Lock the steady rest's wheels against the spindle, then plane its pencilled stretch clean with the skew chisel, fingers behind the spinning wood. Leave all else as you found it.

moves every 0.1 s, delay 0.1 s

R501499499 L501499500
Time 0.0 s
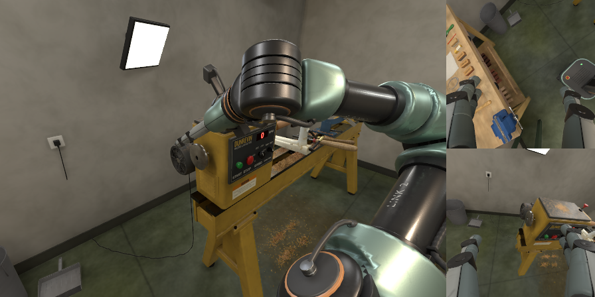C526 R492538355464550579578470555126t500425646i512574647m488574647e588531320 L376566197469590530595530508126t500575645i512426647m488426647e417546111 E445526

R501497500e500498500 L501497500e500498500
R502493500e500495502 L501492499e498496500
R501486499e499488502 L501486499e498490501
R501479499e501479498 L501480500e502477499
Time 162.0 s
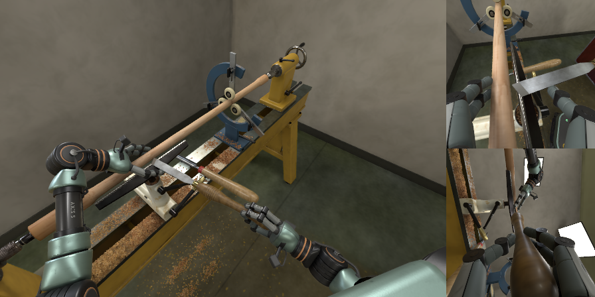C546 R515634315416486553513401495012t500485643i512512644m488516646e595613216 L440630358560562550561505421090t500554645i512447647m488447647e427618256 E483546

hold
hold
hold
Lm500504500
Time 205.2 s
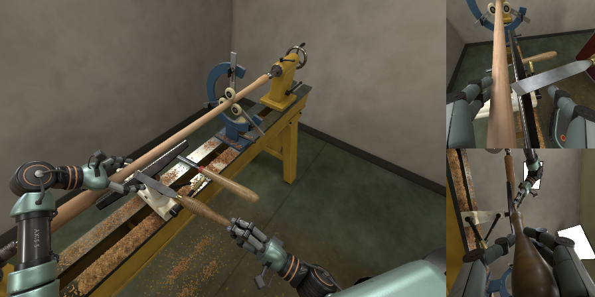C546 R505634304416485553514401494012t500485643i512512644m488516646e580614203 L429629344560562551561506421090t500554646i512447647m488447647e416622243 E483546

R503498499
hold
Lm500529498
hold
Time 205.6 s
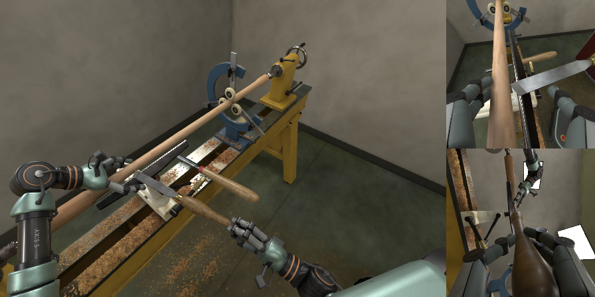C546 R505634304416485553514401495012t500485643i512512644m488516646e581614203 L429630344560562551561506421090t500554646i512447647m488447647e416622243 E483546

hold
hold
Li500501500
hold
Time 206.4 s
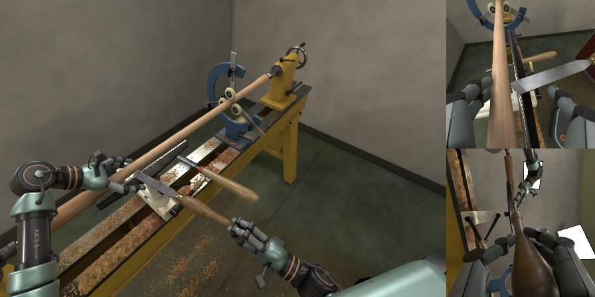C546 R505634304417485553514401495012t500485643i512512644m488516646e581614203 L429630344560562551561506421090t500554646i512447647m488447647e416622243 E483546

Lm500528499
R502499499
hold
hold
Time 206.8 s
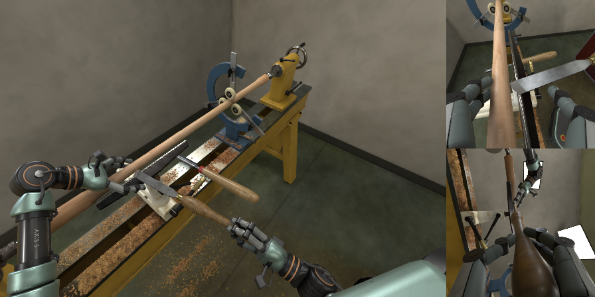C546 R505634304417485553514401495012t500485643i512512644m488516646e581614203 L429630344560562551561506421090t500554646i512447647m488447647e416622243 E483546

hold
hold
hold
hold
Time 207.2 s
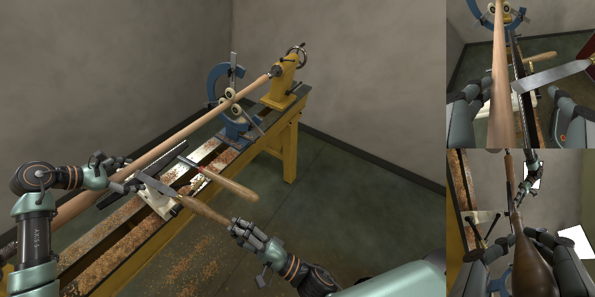C546 R505634304417485553514401494012t500485643i512512644m488516646e581614203 L429630344560562551561506421090t500554646i512447647m488447647e416622243 E483546

hold
R503499499
R504499498
R505499497
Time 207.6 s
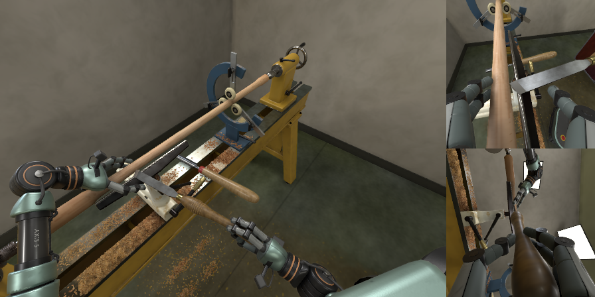C546 R506634304416485553514401494012t500485643i512512644m488516646e581614203 L429630344560562551561506421090t500554646i512447647m488447647e416622243 E483546

Lm500527498
hold
R502499498
hold
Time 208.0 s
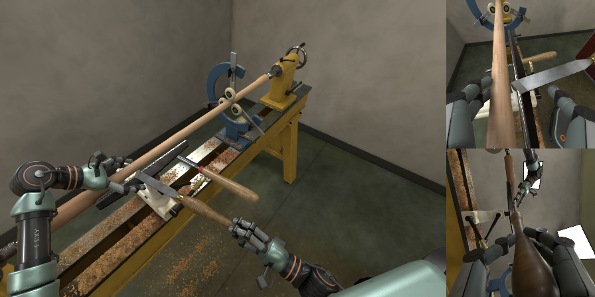C546 R506634303417485553514401495012t500485643i512512644m488516646e582613203 L429630344560562551561506421090t500554646i512447646m488447646e416622243 E483546

Lm500528499
hold
hold
Li500502500
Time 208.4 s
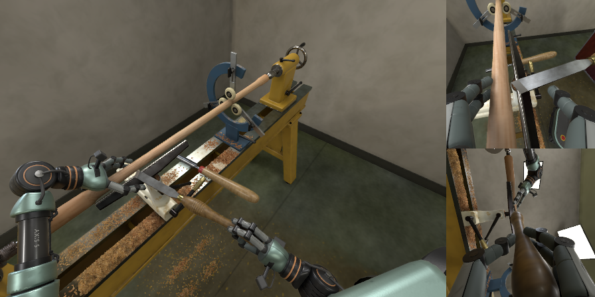C546 R506634303417485553514401495012t500485643i512512644m488516646e582613203 L429630344560562551561506421090t500554646i512447646m488447646e416622243 E483546

hold
Ri500487495m500480491
hold
hold
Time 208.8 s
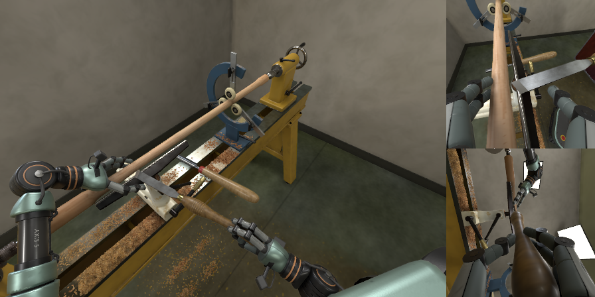C546 R506634303417485553514401495012t500485643i512512644m488516646e582613203 L429629344560562551561506421090t500554646i512447646m488447646e416622243 E483546

Li500501501
hold
hold
hold
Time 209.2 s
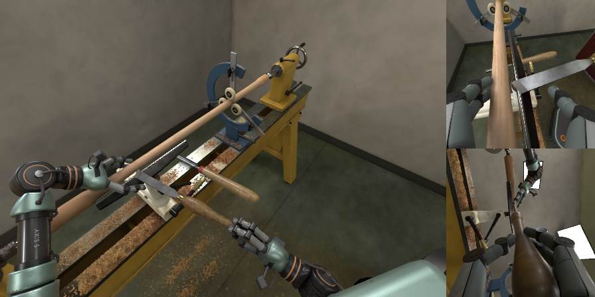C546 R506634303417485553514401495012t500485643i512512644m488516646e582613203 L429629344560562551561506421090t500554646i512447647m488447646e416622243 E483546

hold
hold
Li500502500m500528500
hold
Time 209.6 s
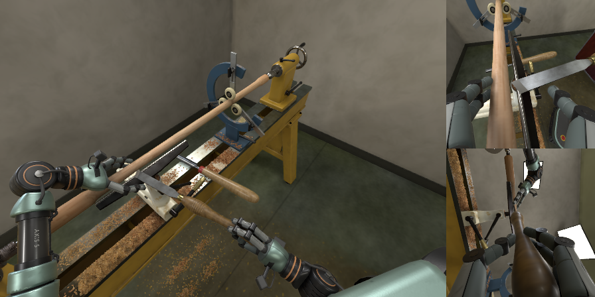C546 R506634303417485553514401495012t500485643i512512644m488516646e582613203 L429629344560562551561506421090t500554646i512447647m488447646e416622243 E483546

hold
hold
hold
hold
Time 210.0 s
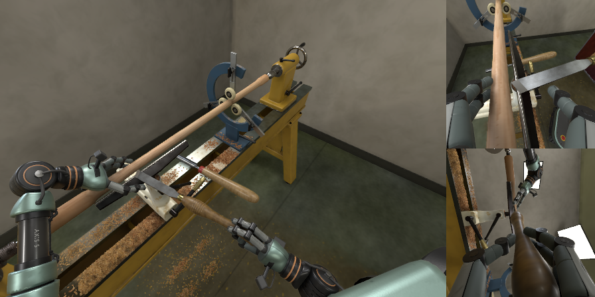C546 R506634303417485553514401495012t500485643i512512644m488516646e582613203 L429629344560562551561506421090t500554646i512447647m488446647e416622243 E483546

hold
hold
Lm500529499
hold
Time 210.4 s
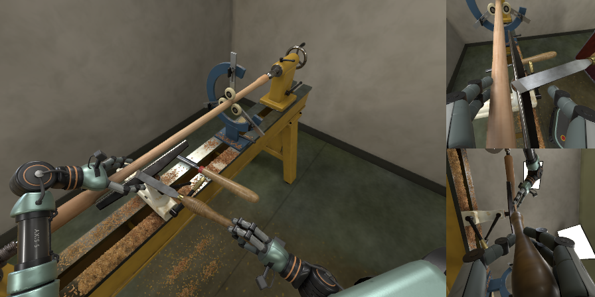C546 R506634303417485553514401495012t500485643i512512644m488516646e582613203 L429629344560562551561506421090t500554646i512447647m488446647e416622243 E483546

hold
hold
hold
hold
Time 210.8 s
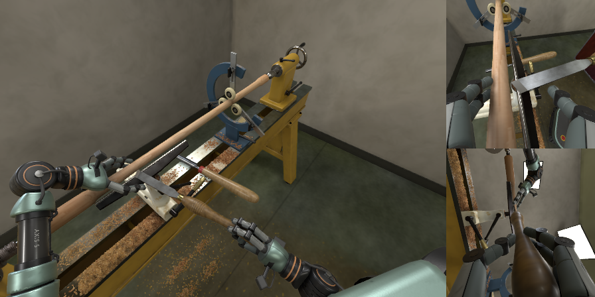C546 R506634303417485553514401495012t500485643i512512644m488516646e582613203 L429629344560562551561506421090t500554646i512447647m488446647e416622243 E483546

hold
hold
hold
Lm500529498
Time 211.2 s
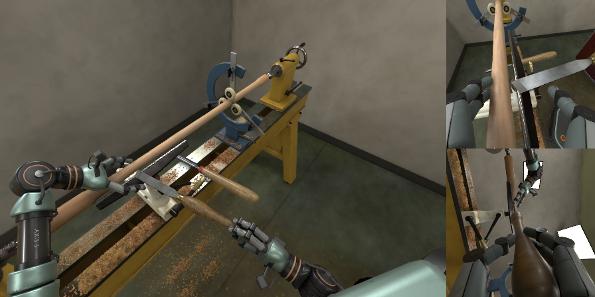C546 R506634303417485553514401495012t500485643i512512644m488516646e582613203 L429629344560562551561506421090t500554646i512447647m488446647e416622243 E483546

hold
Li500501500
hold
hold
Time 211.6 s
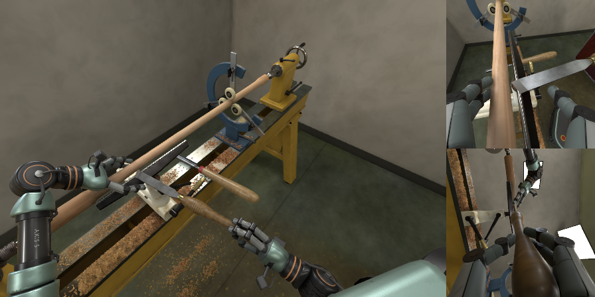C546 R506634303417485553514401495012t500485643i512512644m488516646e582613203 L429629344560562551561506421090t500554646i512447647m488447646e416622243 E483546

hold
hold
hold
hold
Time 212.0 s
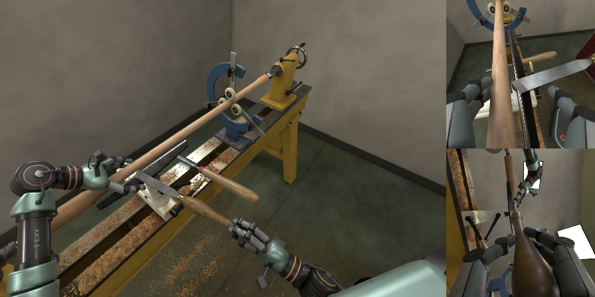C546 R506634303417485553514401495012t500485643i512512644m488516646e582613203 L429629344560562551561506421090t500554646i512447647m488447646e416622243 E483546

hold
hold
hold
hold
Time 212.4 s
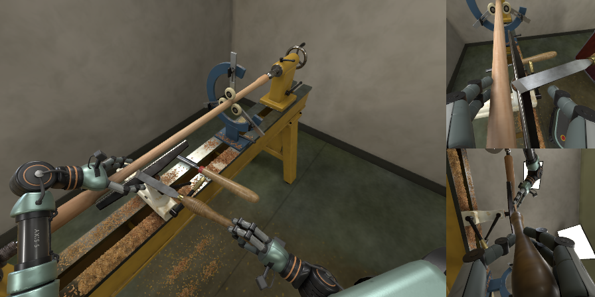C546 R506634303417485553514401495012t500485643i512512644m488516646e582613203 L429629344560562551561506421090t500554646i512447647m488447646e416622243 E483546

hold
hold
Li500502500
hold
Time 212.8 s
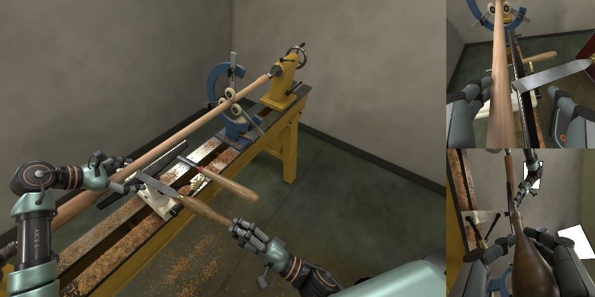C546 R506634303417485553514401495012t500485643i512512644m488516646e582613203 L429629344560562551561506421090t500554646i512447647m488447646e416622243 E483546

hold
hold
Li500501500
hold
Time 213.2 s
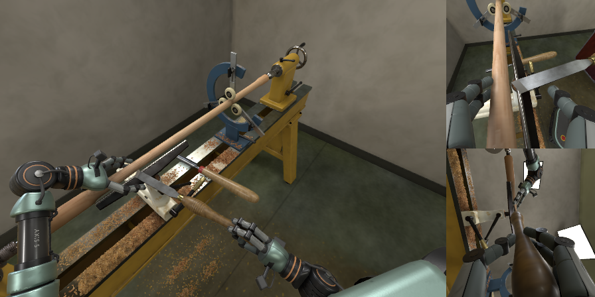C546 R506634303417485553514401495012t500485643i512512644m488516646e582613203 L429629344560562551561506421090t500554646i512448646m488447646e416622243 E483546

Lm500528499
hold
hold
hold
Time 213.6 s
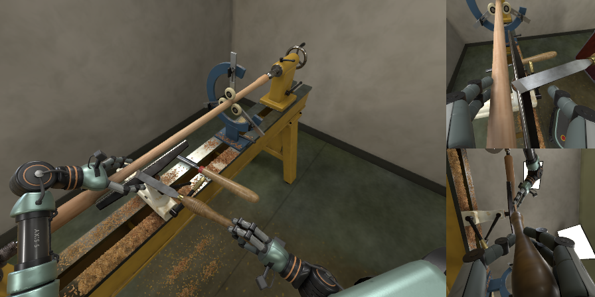C546 R506634303417485553514401495012t500485643i512512644m488516646e582613203 L429629344560562551561506421090t500554646i512447646m488447646e416622243 E483546

hold
Li500500501
hold
hold
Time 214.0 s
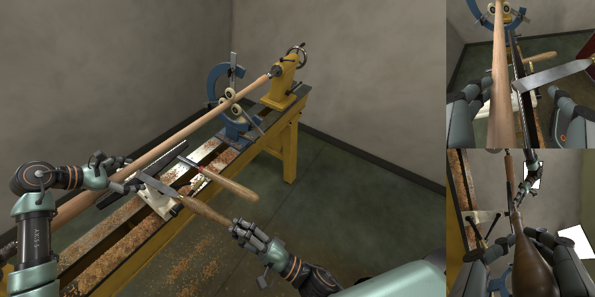C546 R506634303417485553514401495012t500485643i512512644m488516646e582613203 L429629344560562551561506421090t500554646i512447647m488447646e416622243 E483546

hold
Li500502500
hold
hold
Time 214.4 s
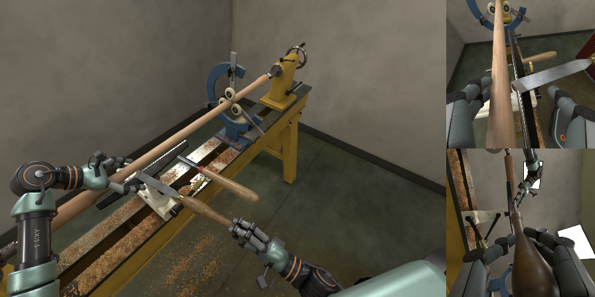C546 R506634303417485553514401495012t500485643i512512644m488516646e582613203 L429630344560562551561506421091t500554646i512446647m488447646e416622243 E483546

hold
Li500502500
hold
hold
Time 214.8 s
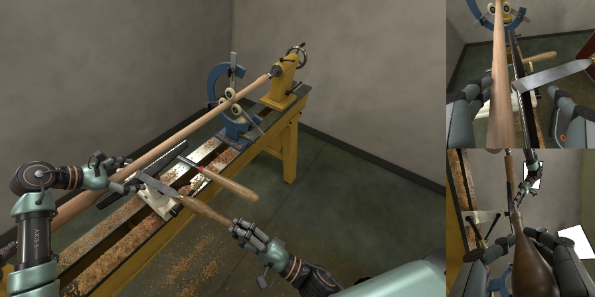C546 R506634303417485553514401495012t500485643i512512644m488516646e582613203 L429629344560562551561506421090t500554646i512447647m488447646e416622243 E483546

hold
hold
hold
hold
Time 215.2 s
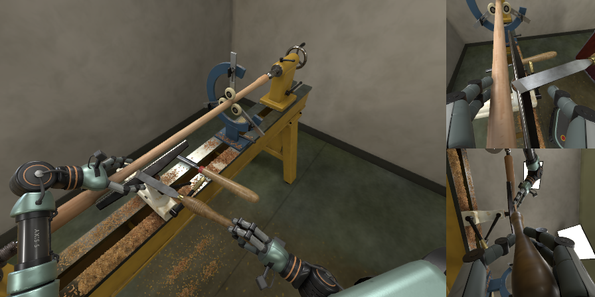C546 R506634303417485553514401495012t500485643i512512644m488516646e582613203 L429629344560562551561506421090t500554646i512447647m488447646e416622243 E483546

hold
hold
hold
hold
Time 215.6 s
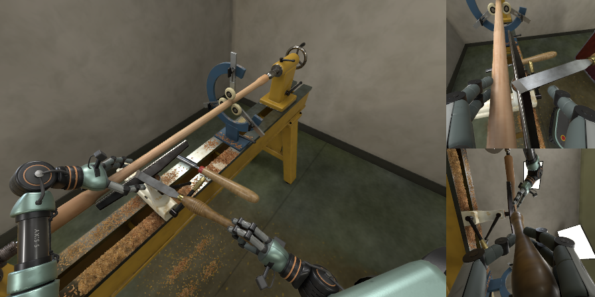C546 R506634303417485553514401495012t500485643i512512644m488516646e582613203 L429629344560562551561506421090t500554646i512447647m488447646e416622243 E483546

hold
Li500501500
hold
hold
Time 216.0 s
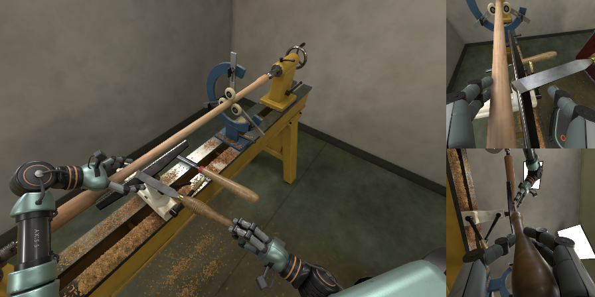C546 R506634303417485553514401495012t500485643i512512644m488516646e582613203 L429629344560562551561506421090t500554646i512447647m488447646e416622243 E483546

hold
hold
hold
R503499498 L502502497t500503500i500498500m500525500
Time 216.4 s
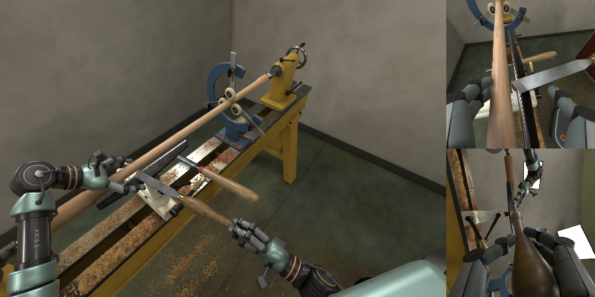C546 R506634303417485553514401495012t500485643i512512644m488516646e582613203 L429629344560562551561506421090t500554646i512447646m488447646e416622243 E483546

R503499497 L497502499i500497500m500524500
R503499497 L493500501m500523500
R503498497 L492497503t500501500m500518500
R503498498501500501500 L491494503m500513500
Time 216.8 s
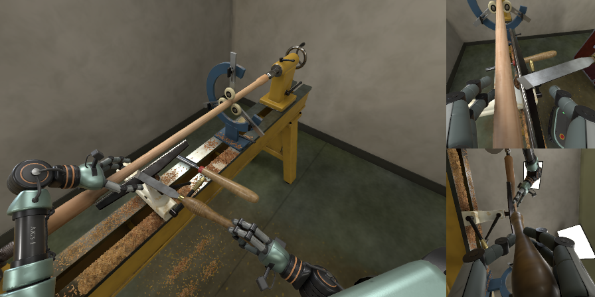C546 R507634303417485553514401495012t500485643i512512644m488516646e582613203 L426630345561562550561504421088t500557646i512445646m488459648e413620245 E483546

R502498498501500502500 L491491502m500506500
R502498499502500502500 L491481500m500500501
R501498499502500503500 L492471498t500497500i500503500m500497500
R501498498502500504500 L494465497m500487499
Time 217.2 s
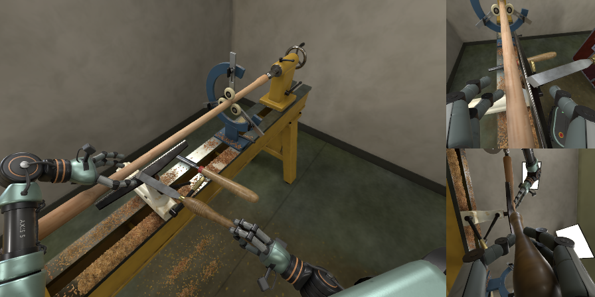C546 R507634303417484553515401493012t500485643i512512644m488516646e582613203 L422625346561562549560504420086t500557646i512444646m488463648e410618247 E483546

R502497498503500505500 L497465497501499499500i500502500m500485499
R508495497503500505500 L507472497502494496500m500487499
R514494496503500505500 L518480497504488493500
R521494494503500505500 L523488493506485491500
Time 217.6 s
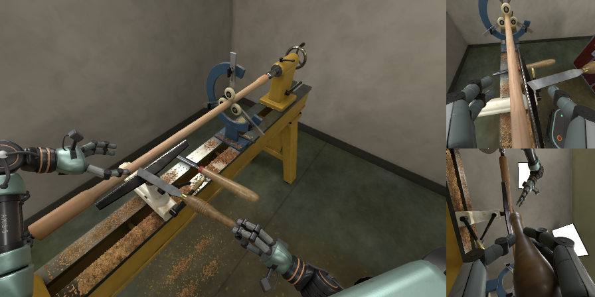C546 R509633302418479552519402491012t500485643i512512645m488516646e583613203 L423612345560559553565503424089t500555646i512447646m488449647e407616248 E483546

R526493495504500506500 L520494488507484490500
R528494498504501506500 L514499484507485489500
R527496503503502505500 L511501482507485489500
R525499509502503505500 L508502480507485489500
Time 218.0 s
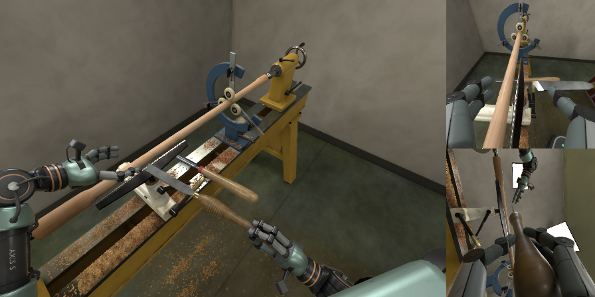C546 R519631301419473552524404488012t500485643i512512645m488516646e594609207 L429610341554545571580499440090t500555646i512447646m488448647e411624235 E483546

R524502512502503505500 L507503478507485489500
R522503514502504504500 L506504477507485489500
R520504516502504504500 L504504475507485489500
R519505517501504504500 L502504474507485489500
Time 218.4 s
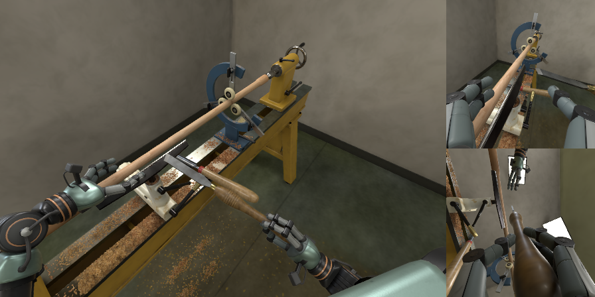C546 R530632308423469555527405485012t500485643i512512645m488516646e603607215 L432611332540528587591489461090t500555646i512447646m488448647e418629210 E483546

R518506518501504503500 L500504472507485489500
R518506519501504503500 L498505471507484489500
R518506519501504503500 L495505470506484490500
R517507519501504502500 L493505469506484490500
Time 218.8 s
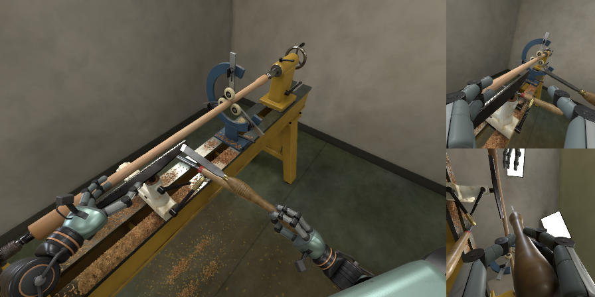C546 R537635315426467559529406484012t500485643i512512645m488516646e604608220 L431613322526516595595478478090t500555646i512447646m488448647e425629194 E483546

R516507520501504502500 L491505468505484490500
R515508520501504502500 L489506468505483490500
R514508520500504501500 L486507467505483491500
R512510521500503500500 L484509467505483491500
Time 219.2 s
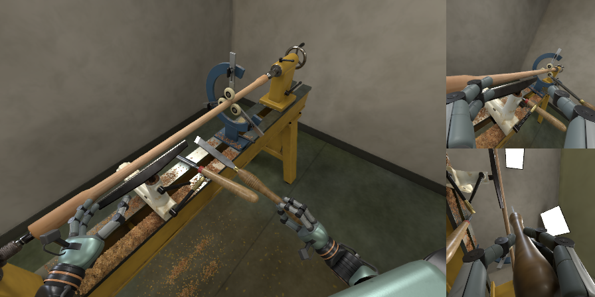C546 R544640325430468563528406483012t500485643i512512645m488516646e604611227 L426616307501506600593464501090t500555646i512447646m488448647e439621171 E483546

R510510521499502499500 L483509467505483492500
R507512522499501498500 L481511466504482492500
R504513523498500497500 L480513464504482492500
R500513523498499497500 L479514463504482492500
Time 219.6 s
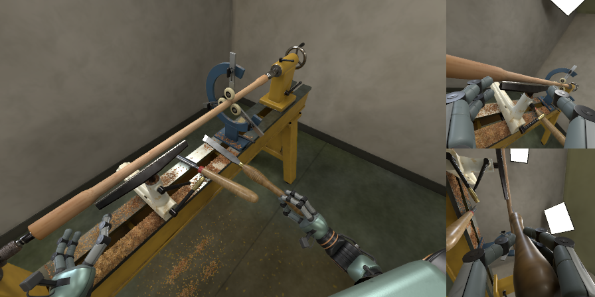C546 R548644333430472565524404484012t500485643i512512645m488516646e604613232 L419619295480502598587455519090t500555646i512447646m488448647e448614162 E483546

R498512524498499497500 L477514461505481492500
R495510524498499497500 L478513461506481493500
R494509525498499497500 L479514459506482494500
R492507525498498497500 L479515458507482495500
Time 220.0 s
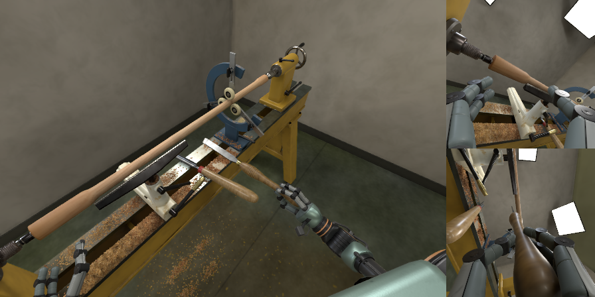C546 R547650343427479565519402489012t500485643i512512645m488516646e601617239 L410625279455499589574444536090t500555646i512447646m488448647e456604154 E483546

R491505525499498497500 L478515457507482496500
R490504525499498497500 L477515456508482496500
R490504525498498497500 L477515456508482497500
R490503525498498497500 L475516455509481498500
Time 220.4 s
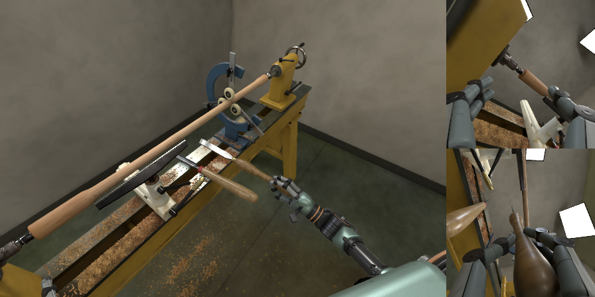C546 R543653354424486564513401493012t500485643i512512645m488516646e596620248 L400631261435494575560435547090t500555646i512447646m488448647e458598150 E483546

R490503526498499497500 L474516455509481498500
R489502525498499497500 L473515455509482499500
R489501525498498497500 L472514454509482499500
R489501525498498497500 L470514454509482500500
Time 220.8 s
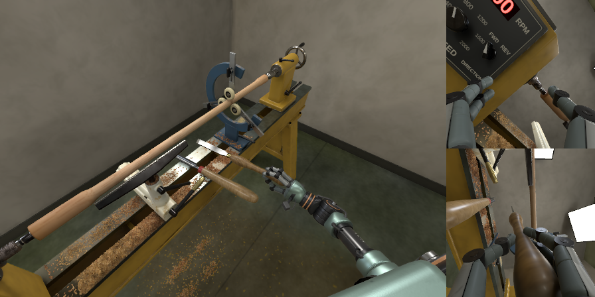C546 R539655365422493562507400498012t500485643i512512645m488516646e592623257 L389638241418487555546428552090t500555646i512447646m488448647e454597148 E483546

R489501525498499497500 L470513455509482500500
R488500525498499497500 L469513454510482500500
R489499524498498497500 L468512455509482500500
R489499523498498497500 L467512455509482501500
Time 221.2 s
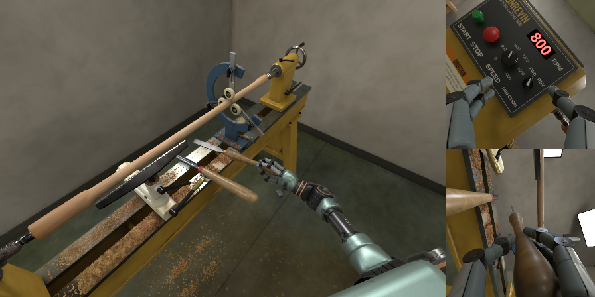C546 R535656376420501560501400502012t500485643i512512645m488516646e586623266 L377643222407481531534421552090t500555646i512447646m488448647e446599148 E483546

R491499519498499498500 L467511456509482502500
R494499511499500499500 L465511457509482502500
L464510459509483502500
L462509463508483502500
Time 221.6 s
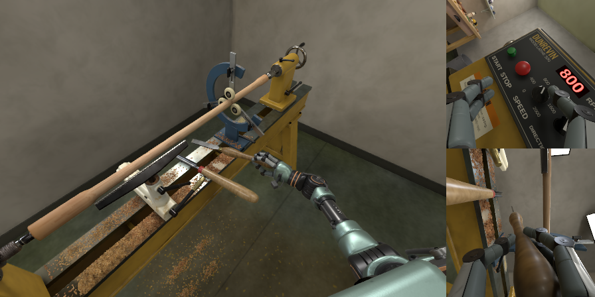C546 R532657382420507559496400506012t500485643i512512645m488516646e582623274 L364647203403476506524416549090t500555646i512447646m488448647e434601149 E483546

L461508469508484502500
L467505488505489501500
L473502505503494500500
L480501512
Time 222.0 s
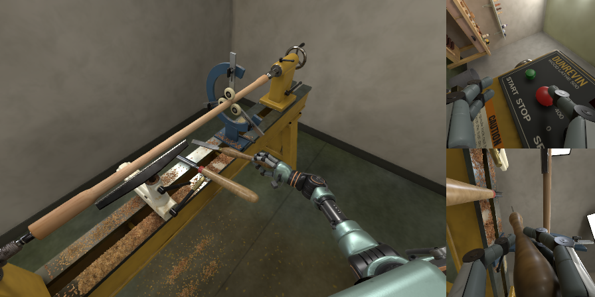C546 R532657382420507559496400506012t500485643i512512645m488516646e582623274 L349650193405474486517413546090t500554646i512447646m488448647e422603154 E483546

R501498499502500502500 L486500511
L489499509
L491499508
R499498499501500502500 L491500507
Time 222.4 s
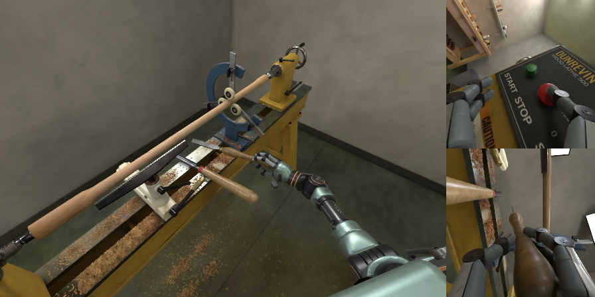C546 R532657382420506559497400505012t500485643i512512645m488516646e582623274 L344650197405473484517412545089t500553645i512447646m488448647e416605158 E483546

L493500505
L500501498t500502500
L509501491
L517500484t500502500
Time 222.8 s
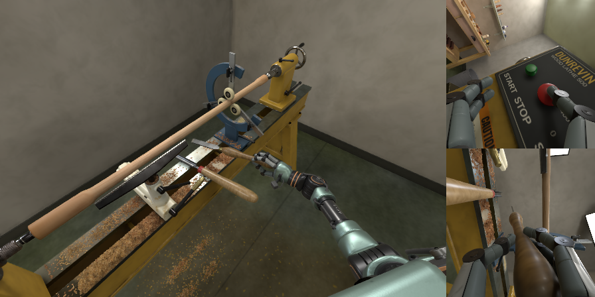C546 R532657383420506559497400505012t500485643i512512645m488516646e582623275 L345650197405473485518412544089t500554645i512447646m488448647e417605158 E483546

L524499479
L525499478t500500501
L522499481t500499500
L512499488t500499500
